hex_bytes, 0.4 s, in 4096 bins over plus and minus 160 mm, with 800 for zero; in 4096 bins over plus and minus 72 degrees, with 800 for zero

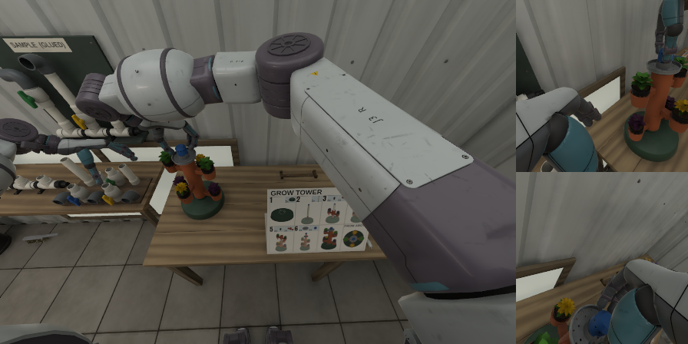R -286 417 488, 1 100 0, 85 -1 53, 46, tips 21 24 153, 31 90 154, 6 91 154. L -559 503 460, 38 90 -20, -47 0 -88, 119, tips 22 14 152, 30 -130 154, 6 -130 154. Base. Camera 785, 0 75 66, 100 0 0

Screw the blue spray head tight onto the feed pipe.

7F27F27F78027FA3179A88008008007F47FF8037F37F5803800800800800800800000800800800800800800800800800800800800
